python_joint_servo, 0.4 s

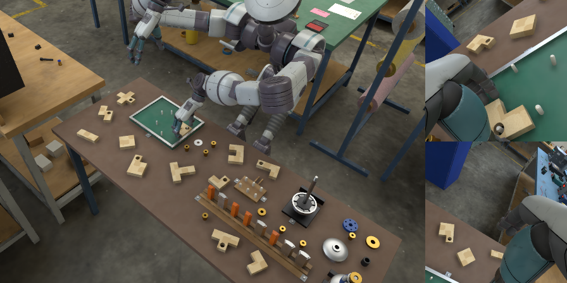R joints 125 55 -50 117 -103 108 -126, 649 -244 431, 0 0 -100, 100 0 0, 119, tips 21 -14 152, 30 130 154, 6 130 155. L joints 139 15 -117 125 54 -77 120, 584 -107 42, 0 -1 -100, -100 -1 0, 74, tips 21 -10 153, 30 -104 155, 6 -104 154. Torso joints 350. Base. Camera 1453 704 1243, -55 -40 -73, -64 77 6
right.servo_j([2.177, 0.952, -0.873, 2.048, -1.804, 1.879, -2.206])
right.gripper.move(0.119)
right.move_thumb(0.021, -0.014, 0.152)
right.move_index(0.030, 0.130, 0.154)
right.move_middle(0.006, 0.130, 0.155)
left.servo_j([2.422, 0.257, -2.042, 2.177, 0.945, -1.347, 2.091])
left.gripper.move(0.074)
left.move_thumb(0.021, -0.010, 0.153)
left.move_index(0.030, -0.104, 0.155)
left.move_middle(0.006, -0.104, 0.154)
torso.move(0.350)
base.move(0.000, 0.000, 0.000)

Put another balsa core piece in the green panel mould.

left.servo_j([2.454, 0.262, -2.027, 2.184, 0.981, -1.344, 2.079])
left.gripper.move(0.080)
left.move_thumb(0.021, -0.008, 0.153)
left.move_index(0.030, -0.108, 0.155)
left.move_middle(0.006, -0.107, 0.154)
